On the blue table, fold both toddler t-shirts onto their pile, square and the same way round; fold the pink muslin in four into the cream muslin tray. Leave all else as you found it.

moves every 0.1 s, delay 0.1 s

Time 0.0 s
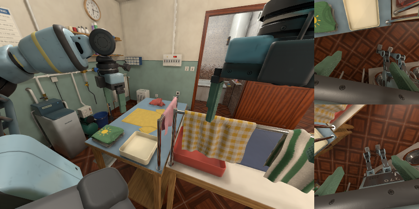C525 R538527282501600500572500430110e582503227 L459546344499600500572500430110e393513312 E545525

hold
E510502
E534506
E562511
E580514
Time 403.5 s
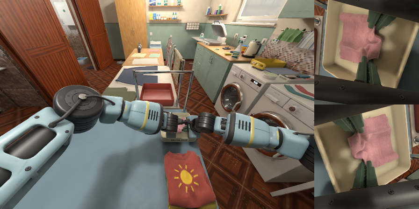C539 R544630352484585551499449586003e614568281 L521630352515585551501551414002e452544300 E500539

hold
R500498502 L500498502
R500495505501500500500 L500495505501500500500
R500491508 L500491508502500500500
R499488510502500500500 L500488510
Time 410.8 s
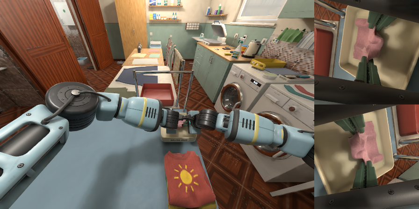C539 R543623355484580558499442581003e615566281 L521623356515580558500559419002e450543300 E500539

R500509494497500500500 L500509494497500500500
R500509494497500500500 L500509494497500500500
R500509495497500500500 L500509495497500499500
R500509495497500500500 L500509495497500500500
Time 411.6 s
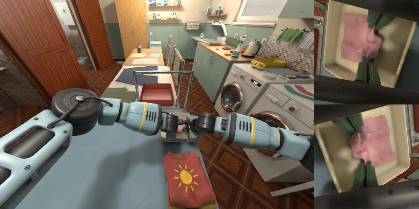C539 R544630351484585551500448586003e615569281 L521630352516585551500552414002e450547300 E500539

hold
R500500500
hold
hold
L499500500
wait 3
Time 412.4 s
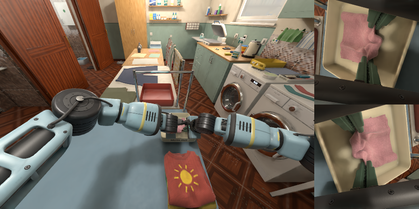C539 R544630351484585551500448586003e615569281 L521630352516584551500552414002e449547301 E500539

R500503499 L500503500
R500506499 L500506499
R500506499 L500506498
R500504499500500500510 L501504499499500500510
R500502500499500500506 L501502500499500500506
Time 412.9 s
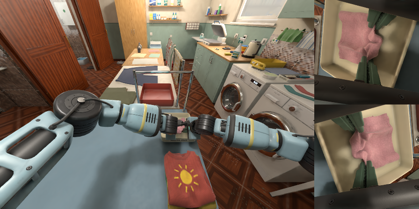C539 R543632351484585551500448586003e614570281 L521632351516584551500552415002e450548300 E500539

R500501501498500500509 L500500502499500500512
R500498503 L500498503499500500500
R500497504499500500515 L499498504498500500513
R500497504498500500500 L500498503
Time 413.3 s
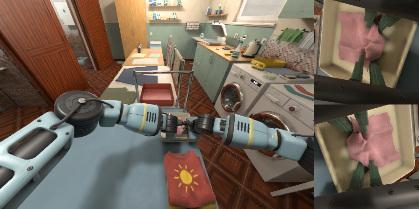C539 R544632351484585549500450586021e614569281 L521632352516585550500550414021e450549300 E500539

R500498502497500500500 L500499502498500500500
R500499500495500500500 L500499500495500500500
R500500498492500500500 L500500499491500500500
R499501496489500500500 L500500497489500500500
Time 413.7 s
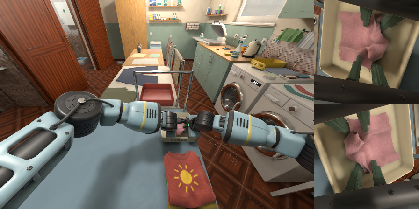C539 R544631352484588544500455589023e612568283 L521631353516588544500545411022e450549300 E500539

R500502494489500500500 L500501495489500500500
R500501494489500500500 L500501494489500500500
R500501494489500500500 L500502494489500500500e504504499
R499501494489500500500 L500502494490500501500
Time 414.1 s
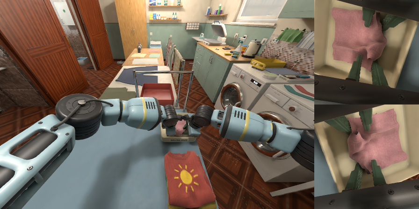C539 R543632350484594529500470596023e610567285 L521632350516594529500529404022e450552300 E500539

R500502494489500500500 L500501495490500501500
R500502494489500500500 L499502495489500500500
R500501495489500499500 L499502495489500500500
R500501495489499500500e491497507 L500502495489500500500
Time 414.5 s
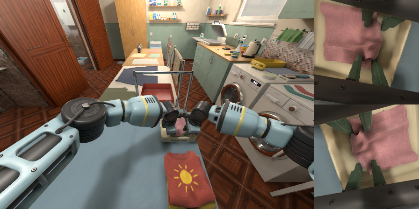C539 R544633347484598514500486599023e606567288 L521633348516598513500514401022e453555300 E500539

R500501495490499500500 L500502495490500500500
R501501497494500500500 L500501497494499500500
hold
hold
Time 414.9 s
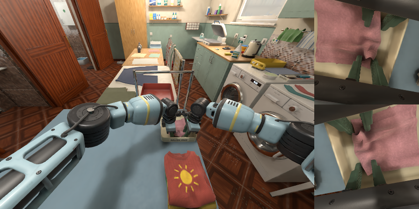C539 R544633346484599502499498600023e604566289 L521633346516599502501502400022e455557299 E500539

hold
R500494499 L499493500
R500488498 L499486499
R501484499 L499483499
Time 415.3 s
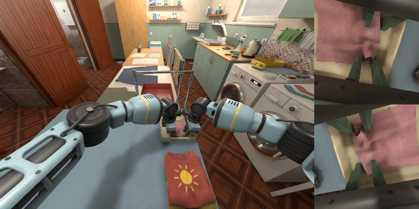C539 R544631345484599502499498600023e604565289 L521630346516599502501502400022e454555299 E500539

R501484499499500500508 L500485500500500501508
R502481502500500500500 L498485502499500502500
R503479504502500500511 L496486504499500503507
R504479505503500500500 L494487508499500503500
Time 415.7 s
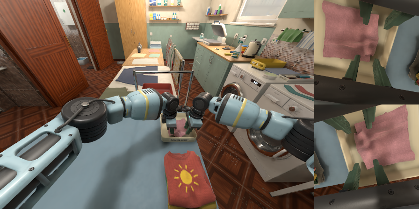C539 R544623346484599503499497600036e606561289 L520624347513599501501501400036e454552299 E500539

R505480506502500500507 L494489509499500503507
R506482507502500500500 L493492510499500504500
R506485508502500500507 L493495510500500504507
R506487509502500500500e501490501 L493497511500500504500
